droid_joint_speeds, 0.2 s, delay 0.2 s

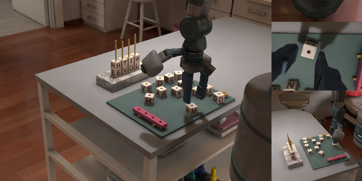R joints -6 42 135 -4 4 21, 383 29 69, 0 0 -100, 19 98 0, 36. Torso joints 220. Base. Camera -387 827 679, 70 -53 -47, -59 -81 2

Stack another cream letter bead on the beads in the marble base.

[0.01, 0.30, -0.07, 0.03, -0.23, -0.03, 0.60, 0.000, 0.000, 0.000, 0.00]
